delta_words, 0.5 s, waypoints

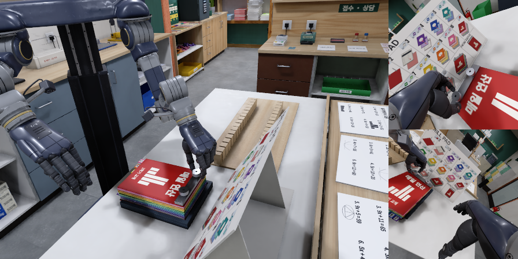R -305 361 473, 0 100 -1, 90 0 -43, 96, tips 15 -12 123, 21 106 124, 4 106 125, -13 107 122, -28 104 102. L -22 474 617, -1 100 -1, -59 0 81, 18, tips 14 -24 125, 15 -70 126, 7 -44 70, -10 -41 64, -22 -39 57. Base. Camera 562, -3 48 87, 100 6 0

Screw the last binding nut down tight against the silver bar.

R right 0t500500500 L right 0 ccw 59 open 1t500499500i500500500m500500503r500501502l500500503 B500500500
